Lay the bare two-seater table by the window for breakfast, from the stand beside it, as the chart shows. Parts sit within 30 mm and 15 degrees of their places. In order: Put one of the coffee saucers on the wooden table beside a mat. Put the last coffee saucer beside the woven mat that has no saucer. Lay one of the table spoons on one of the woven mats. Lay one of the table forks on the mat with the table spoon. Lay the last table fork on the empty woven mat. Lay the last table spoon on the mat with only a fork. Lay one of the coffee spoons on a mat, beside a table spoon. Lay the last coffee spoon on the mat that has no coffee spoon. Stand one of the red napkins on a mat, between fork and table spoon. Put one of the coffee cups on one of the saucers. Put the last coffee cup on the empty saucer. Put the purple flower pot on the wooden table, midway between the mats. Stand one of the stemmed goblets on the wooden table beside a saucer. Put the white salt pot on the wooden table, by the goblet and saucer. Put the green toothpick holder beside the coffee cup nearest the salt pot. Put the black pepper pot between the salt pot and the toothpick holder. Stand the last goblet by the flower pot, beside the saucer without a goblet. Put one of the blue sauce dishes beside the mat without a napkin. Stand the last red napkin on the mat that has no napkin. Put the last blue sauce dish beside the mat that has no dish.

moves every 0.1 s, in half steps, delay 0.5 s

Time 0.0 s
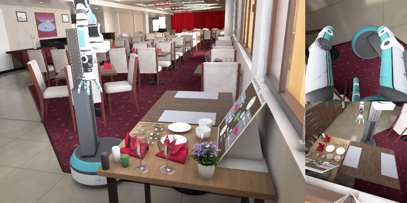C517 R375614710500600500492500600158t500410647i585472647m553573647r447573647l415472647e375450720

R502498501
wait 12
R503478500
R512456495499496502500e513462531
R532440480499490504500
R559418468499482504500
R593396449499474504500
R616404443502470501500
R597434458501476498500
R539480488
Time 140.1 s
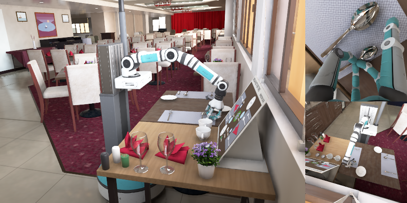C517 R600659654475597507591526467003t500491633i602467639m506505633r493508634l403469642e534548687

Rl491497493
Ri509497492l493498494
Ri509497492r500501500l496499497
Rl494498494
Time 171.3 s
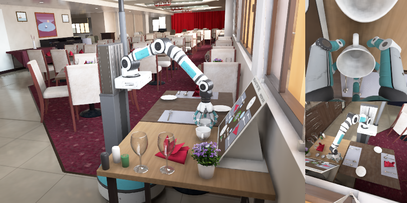C517 R579651612500600500458500591095t500444647i552483646m532544647r467545647l448483646e516531668

Rt500505500i496502500m497496500r503496500l505502500
Rt500506500i500500501m497496500r503496500l505502500
Rt500500499i501499500m497496500r503496500l500499500
Rt500504499i495501499m497496499r503496499l504501499
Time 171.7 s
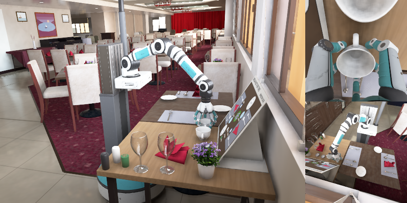C517 R579651612500600500458500591085t500450647i547484646m529541647r470541647l452484647e516531668

Rt500509498i487504497m493490497r507490497l512503497
Rt500515496i481506494m489485494r511485494l519506494
Rt500515496i481506494m488484494r511484494l519507494
Rt500515496
hold
Ri482505495m489484494
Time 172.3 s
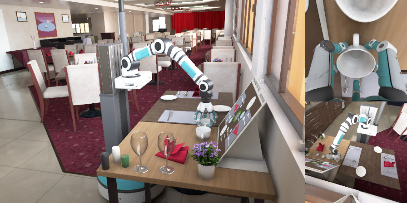C517 R579652612500600500458500591075t500453647i544486647m526536647r473537647l456486646e516531668

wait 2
R497480503
R495462509
R490456531500502500500
R483462559502506501500
R477470585500512500500
R470476600500520500500
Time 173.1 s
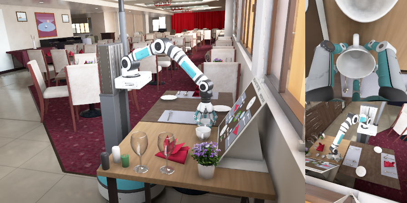C517 R579651612500600500458500591074t500454647i543486646m526536646r474536646l457486646e516531668

R470482607500528500500
R470488607502532501500
R470492607502532501500
R470492607502532501500
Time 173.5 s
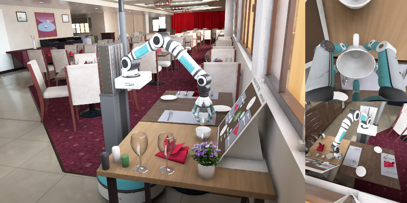C517 R577643621500600500461500592074t500454647i543486646m526536646r474536646l457486646e514521672

R468494608502532501500
R467496607502532501500
R468496606500532500500
R470496607500532500500i482504495m490484495r509484495l519506495
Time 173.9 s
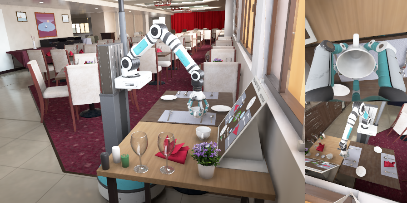C517 R570641644500600500481500598074t500454647i543486646m526536646r474536646l457486646e511507683

R470496607502532501500
R468496606502532501500
R468496606503532500500
R468496606503534500500
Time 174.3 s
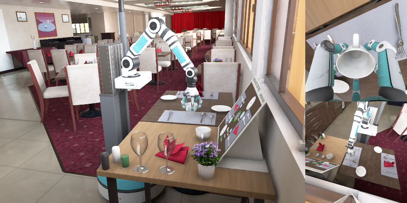C517 R563640670500600499508500600074t500454647i543486646m526536646r474536646l457486646e507497698

R468496606500534500500
R468498606500532500500
R470498607503532500500
R469496604503532500500
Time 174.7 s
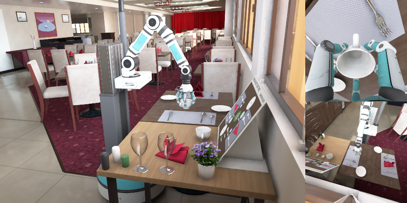C517 R557639694500600500532500595074t500454647i543486646m526536646r474536646l457486646e503491709

R469496604502532501500
R470496607502532501500
R470498607503532500500
R469496604503532500500
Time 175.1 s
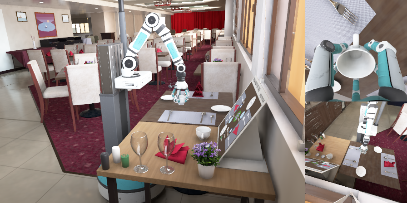C517 R550639717500600499555500584074t500454647i543486646m526536646r474536646l457486646e500488720

R469496604502534501500
R470496607500534500500
R470498607501532498500
R469498604503530500500
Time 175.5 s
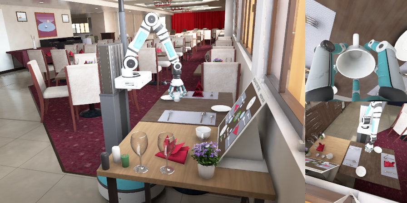C517 R545639738500600499571501570074t500454647i543486646m526536646r474536646l457486646e498487728

R472496601502524501500
R474496595502518501500
R478496578503510500500
R484498554
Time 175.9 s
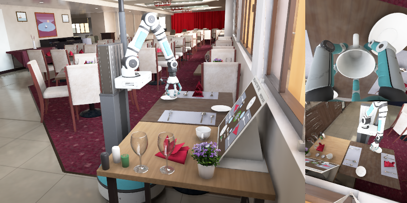C517 R538639761500600499586500550074t500454647i543486646m526536646r474536646l457486646e494487739

R493498528
R498498509
R500496500
hold
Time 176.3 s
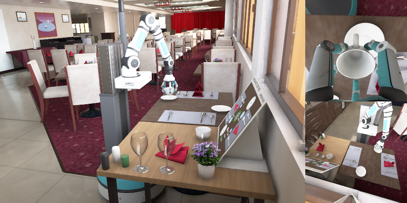C517 R532639784501600499594500535074t500454647i543486646m526536646r474536646l457486646e491488751

hold
hold
hold
hold
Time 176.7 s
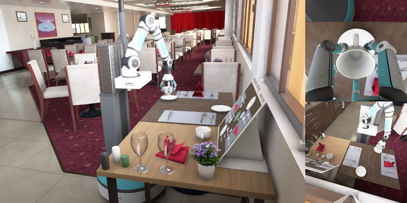C517 R531639787500600500594500535074t500454647i543486646m526536646r474536646l457486646e490489753

R500498497
R500498497500502500500
R500498497
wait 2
R498512499
R500528500502498501500
R500538500
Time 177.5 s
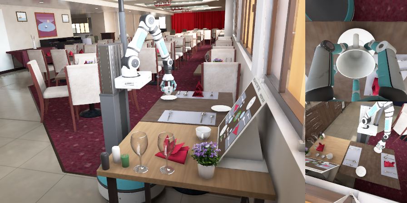C517 R531639787500600500594500534074t500454647i543486646m526536646r474536646l457486646e490489753

R500538500
R497532497
R497522497
R498510499
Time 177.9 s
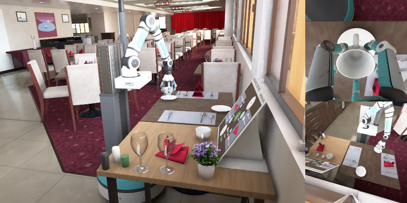C517 R531641787500600500594500534074t500454647i543486646m526536646r474536646l457486646e491490753

hold
Ri482503495r508484495l519505494
hold
R498498499t500511497i486502497m493488496r506488496l515504496
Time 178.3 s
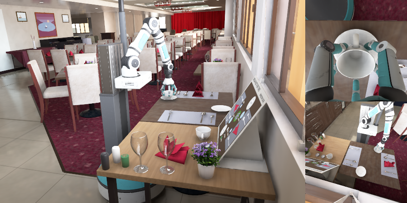C517 R531650787499600500594500535074t500454647i543486646m526536646r474536646l457486646e497495758

Rt500504499i495501499m498496499r502496499l505502499
Rt500499500i501500500m500501500r500501500l500501500
Rm500501500l499500500
Rm500501500r500501500
Rt500499500i501500500m501500500r499500500l499500500
Rt500497500i502499500m502502500r498502500l498499500
Rt500493500i507498500m505506500r495506500l494498500
Rt500491500i509497500m506509500r494508500l491497500
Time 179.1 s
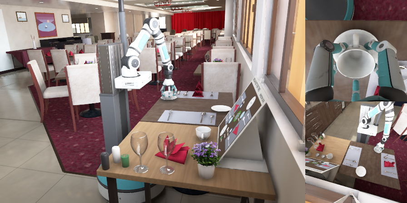C517 R531650788500600500594500535078t500452647i545485646m527537646r473538646l455486646e498495759

Rt500492500i509497500m506509500r494508500l491497500
Rt500495500
Rm502503500r498503500
Rm501501500
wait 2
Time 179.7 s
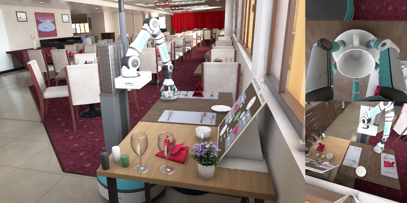C517 R531650788500600500594500535096t500443647i553483647m533545647r467545646l447483647e498495759

R500478497t500497500i503499500m502502500r498503500l496499500
R501454493t500496500i504499500m503503500r498504500
R502434478t500496500r498503500l496499500
R504428460l498499500
R511434436500498500500
R514446416500496500500
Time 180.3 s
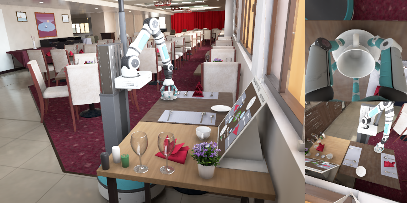C517 R531650788500600500594500535102t500441647i556482646m534548647r465547646l445482646e498495759

R517462403500496500500
R519472397498496499500
R520482393497496500500
R519490391497496500500
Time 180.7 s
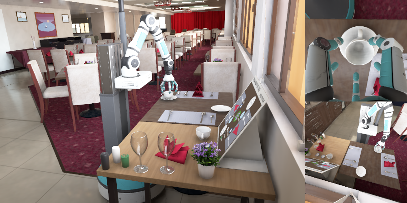C517 R532637783500600501594500535109t500437647i559481646m537550647r463550646l441481647e490488750

R519496391498496499500
R519498389498494499500
R520500390497494500500
R520502390497496500500
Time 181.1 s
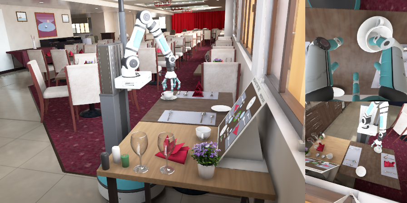C517 R537628760500600501592499538110t500437647i559481646m537550647r463551646l441481647e484481734

R520504390498496499500
R520506390498496499500
R519506391497496500500
R522504391497494500500
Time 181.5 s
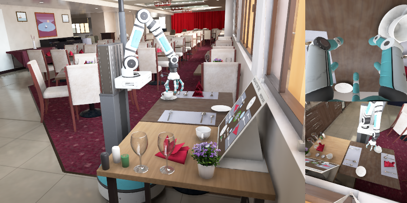C517 R540627740500600501591499541110t500437647i559481646m537550647r463551646l441481647e483481728

R520506390
R520506390498496499500
R520504390498494499500
R520504390
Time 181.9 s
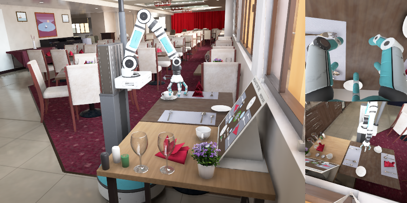C517 R545628713500600501589499545110t500437647i559481646m537550647r463551646l441481647e488482718

R519506391497496500500
R519506391497494500500
R520504390
R520504390498496499500
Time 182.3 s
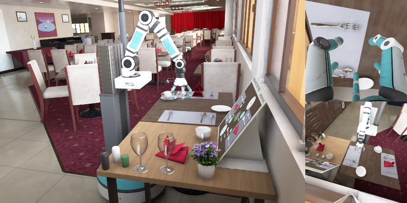C517 R550629690500600501588499548110t500437647i559481646m537550647r463551646l441481647e493485708

R519504391498494499500
R519504391
R520504393498496499500
R519504394498494499500
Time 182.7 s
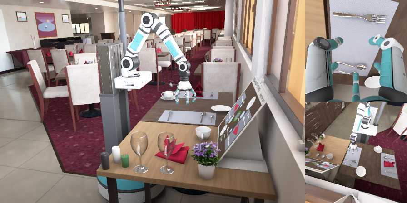C517 R554630669500600501586500551110t500437647i559481646m537550647r463551646l441481647e496489700

R518502393
R518502393499496502500
R520504393499496502500
R520504393498496499500
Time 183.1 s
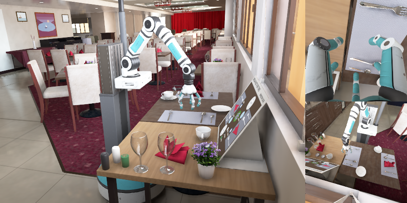C517 R559631642500600501584499554110t500437647i559481646m537550647r463551646l441481647e502499685

R519504394498496499500
R518502396498496499500
R518502399498496499500
R518502406
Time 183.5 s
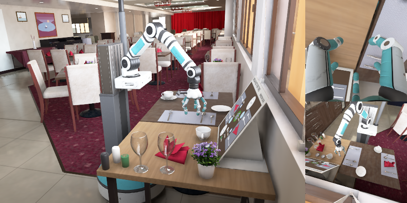C517 R563632622500600501582500557110t500437647i559481646m537550647r463551646l441481647e504507676

R514502426
R510500446
R506498471
hold
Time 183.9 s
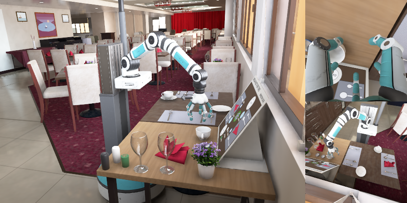C517 R567633598500600501580500560110t500437647i559481646m537550647r463551646l441481647e507522665

hold
hold
hold
hold
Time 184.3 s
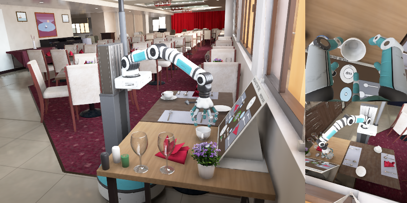C517 R571634581500600501580500560110t500437647i559481646m537550647r463551646l441481647e509542656

hold
R499496504
R498496506
hold
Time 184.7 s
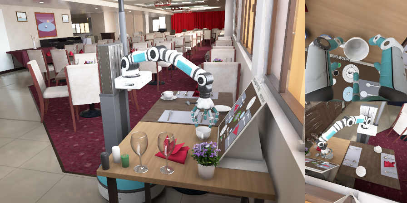C517 R571634580500600500580500560110t500437647i559481646m537550647r463551646l441481647e509542656

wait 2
R496512502500498500500
R492528504
R492544504498498499500
R492550504498498499500
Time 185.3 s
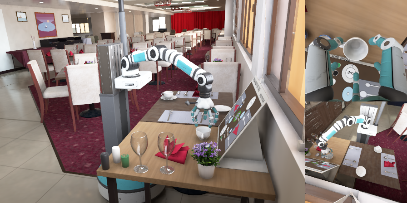C517 R571634581500600500580500560110t500437647i559481646m537550647r463551646l441481647e509541656

R495550503
R496542502
R497532503
R499522502
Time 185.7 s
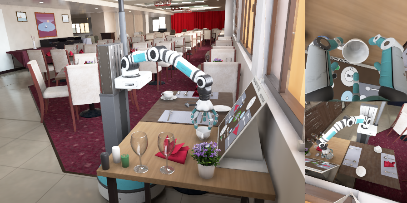C517 R570640581500600500579500561110t500437647i559481646m537550647r463551646l441481647e509543656

R499510502
R499502502
hold
hold
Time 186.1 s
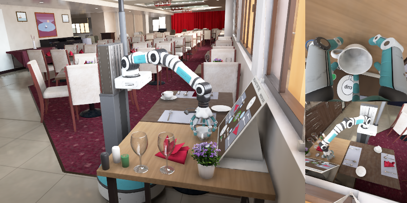C517 R569650581500600500579500562110t500437647i559481646m537550647r463551646l441481647e510548655

hold
Rt500504500i496501500m498497500r502497500l503501500
Rt500505500i495501500m497496500r503496500l505502500
Rt500505500m497496500r503496500
Rt500504500i495502500m497496500r503496500l505502500
Rt500505500i495502500m497496500r503496500l505502500
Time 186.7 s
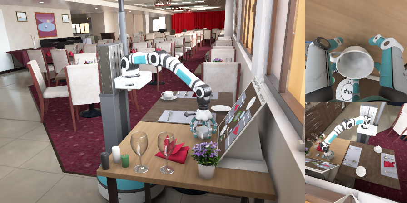C517 R569652581500600500579500562110t500437647i559481646m537550647r463551646l441481647e510549654

Ri495502500m497496500r503496500l505501500
Rt500505500i495501500m497496500r503496500l505501500
Rt500505500i495501500m497496500r503496500l505501500
Rt500505500i495501500m497496500r503496500l505502500
Rt500505500i495502500m497496500r503496500l505502500
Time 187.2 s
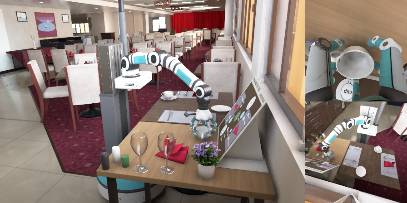C517 R569652581500600500579500562100t500442647i554482646m534547647r466547646l445482647e510549654

Rt500505500i495502500m497496500r503496500l505502500
Rt500505500i495502500m497496500r503496500l500501500
Rt500505500i495502500m497496500r500499500l499500500
Rt500501500i499501500m499499500r501499500l502501500
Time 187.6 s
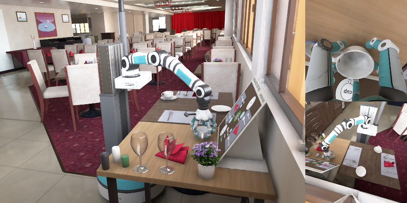C517 R569652581500600500579500562088t500448647i549484647m531542647r469542646l451484647e510549654

Rt500506498i492503498m495493498r505492498l510503498
Rt500511497i485504496m491487496r511486496l517505496
Rt500514496i481506494m488483494r513483494l520506495
Rm488484494l518506495
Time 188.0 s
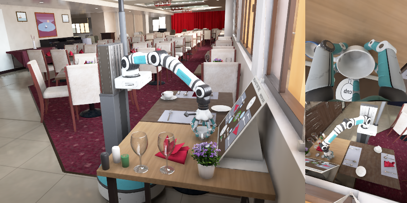C517 R569652581500600500579500562077t500455647i543486647m527537647r472539647l454485647e510549654

hold
Rm488486495r511484495
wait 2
R499478504
R502460510500498500500
R513454531500496500500
R524462556499492502500
R536470576499480502500
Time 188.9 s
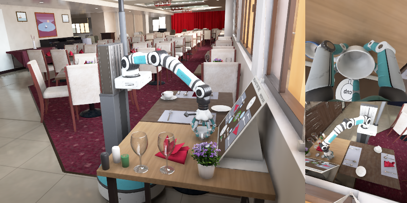C517 R569652581500600500579500562074t500456647i541487646m527536646r473537646l456486646e510549654

R540476587500470500500
R542482591500464500500
R543486589500462500500
R543490589500462500500
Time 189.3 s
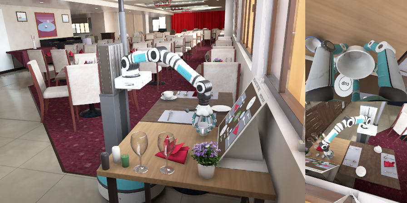C517 R572644587500600500577500564074t500456647i541487646m527536646r473537646l456486646e511540658

R542492588501462498500
R540492590503462500500
R542494588502464501500
R543494589500462500500
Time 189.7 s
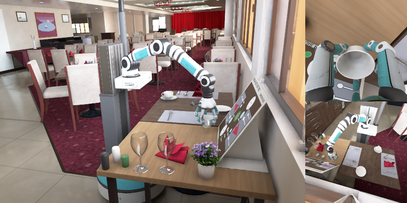C517 R580641604500600499561501579074t500456647i541487646m527536646r473537646l456486646e514531665

R542496588500462500500i482504495m489485495r512485495l518507495
R542496588501462498500
R542496588501462498500
R542494588500462500500
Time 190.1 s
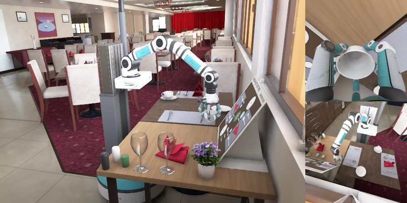C517 R591640625500600500533500595074t500456647i541487646m527536646r473537646l456486646e520525676

R542494588500464500500
R542496588501464498500
R542496588501462498500
R542496588500462500500
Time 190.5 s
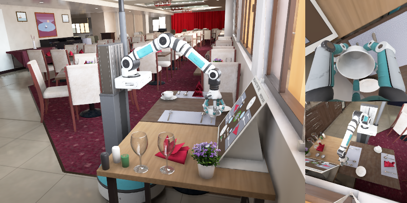C517 R599640642500600500508500600074t500456647i541486646m527536646r474537646l456486646e523523683

R543496587500462500500
R540496587501462498500
R540496587501464498500
R541496585500468500500
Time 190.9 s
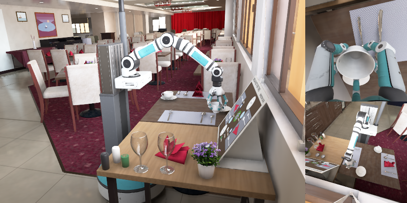C517 R609639661500600500479500598074t500456647i541486646m527536646r474537646l456486646e527523692

R539496581500474500500
R530496568501484498500
R522496549501492498500
R511496524i482506495m488486495
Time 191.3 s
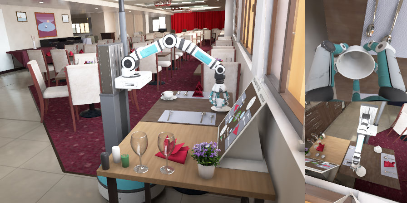C517 R618639680500600500452500588074t500456647i541486646m527536646r474537646l456486646e532525701

hold
R498496499
hold
hold
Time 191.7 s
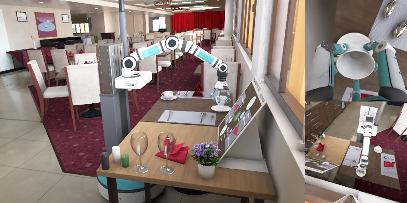C517 R627639697500600500438501579074t500456647i541486646m527536646r474537646l456486646e536530710

hold
hold
R497498495
hold
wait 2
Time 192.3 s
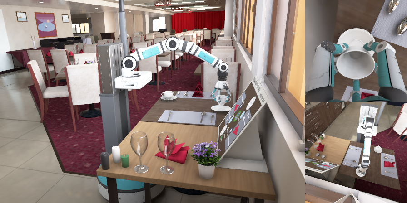C517 R628639699500600500438500578074t500456646i541487646m527536646r474537646l456486646e536531711

R494512501
R494528501502502501500
R494538501
R496538499
R496530499
